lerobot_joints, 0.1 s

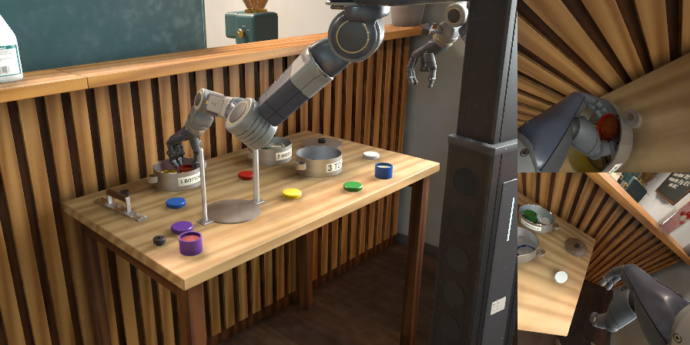R joints 77 42 -54 125 45 -103 10, 401 -319 255, 0 0 -100, 100 0 0, 53, tips 15 13 124, 24 81 125, 6 81 125, -10 40 66, -22 39 59. L joints 42 51 -62 54 21 -54 38, 646 378 48, 0 1 -100, -90 -44 -1, 52, tips 15 -13 124, 24 -81 125, 6 -80 125, -10 -42 57, -22 -41 52. Torso joints 622. Base. Camera -805 948 579, 82 -46 -34, -50 -87 -2
{"right_j1.pos": 76.9, "right_j2.pos": 41.7, "right_j3.pos": -53.9, "right_j4.pos": 125.4, "right_j5.pos": 45.2, "right_j6.pos": -102.7, "right_j7.pos": 10.3, "right_grip.pos": 55, "right_thumb_x.pos": 15.4, "right_thumb_y.pos": 12.7, "right_thumb_z.pos": 124.4, "right_index_x.pos": 23.9, "right_index_y.pos": 80.8, "right_index_z.pos": 125.5, "right_middle_x.pos": 6.1, "right_middle_y.pos": 80.8, "right_middle_z.pos": 125.3, "right_ring_x.pos": -9.9, "right_ring_y.pos": 40.0, "right_ring_z.pos": 66.2, "right_little_x.pos": -21.7, "right_little_y.pos": 39.1, "right_little_z.pos": 59.3, "left_j1.pos": 42.2, "left_j2.pos": 50.6, "left_j3.pos": -62.3, "left_j4.pos": 54.2, "left_j5.pos": 21.3, "left_j6.pos": -54.0, "left_j7.pos": 37.7, "left_grip.pos": 54, "left_thumb_x.pos": 14.8, "left_thumb_y.pos": -13.4, "left_thumb_z.pos": 124.2, "left_index_x.pos": 23.8, "left_index_y.pos": -80.5, "left_index_z.pos": 125.4, "left_middle_x.pos": 6.3, "left_middle_y.pos": -80.4, "left_middle_z.pos": 125.2, "left_ring_x.pos": -9.8, "left_ring_y.pos": -42.0, "left_ring_z.pos": 56.7, "left_little_x.pos": -21.9, "left_little_y.pos": -41.3, "left_little_z.pos": 51.6, "t1.pos": 621.7, "forward.pos": 0.0, "left.pos": 0.0, "turn_left.pos": 0.0}

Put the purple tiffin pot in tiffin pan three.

{"right_j1.pos": 76.9, "right_j2.pos": 41.7, "right_j3.pos": -53.8, "right_j4.pos": 125.5, "right_j5.pos": 45.3, "right_j6.pos": -102.7, "right_j7.pos": 10.3, "right_grip.pos": 55, "right_thumb_x.pos": 15.3, "right_thumb_y.pos": 12.9, "right_thumb_z.pos": 124.3, "right_index_x.pos": 23.9, "right_index_y.pos": 80.9, "right_index_z.pos": 125.5, "right_middle_x.pos": 6.0, "right_middle_y.pos": 80.4, "right_middle_z.pos": 125.3, "right_ring_x.pos": -9.9, "right_ring_y.pos": 40.0, "right_ring_z.pos": 66.3, "right_little_x.pos": -21.6, "right_little_y.pos": 39.1, "right_little_z.pos": 59.4, "left_j1.pos": 44.5, "left_j2.pos": 52.4, "left_j3.pos": -61.1, "left_j4.pos": 60.4, "left_j5.pos": 22.8, "left_j6.pos": -60.4, "left_j7.pos": 36.2, "left_grip.pos": 55, "left_thumb_x.pos": 14.8, "left_thumb_y.pos": -12.7, "left_thumb_z.pos": 124.2, "left_index_x.pos": 23.8, "left_index_y.pos": -80.9, "left_index_z.pos": 125.4, "left_middle_x.pos": 6.3, "left_middle_y.pos": -80.5, "left_middle_z.pos": 125.1, "left_ring_x.pos": -9.8, "left_ring_y.pos": -40.0, "left_ring_z.pos": 63.7, "left_little_x.pos": -20.9, "left_little_y.pos": -39.3, "left_little_z.pos": 57.6, "t1.pos": 621.5, "forward.pos": 0.0, "left.pos": -0.1, "turn_left.pos": 0.0}
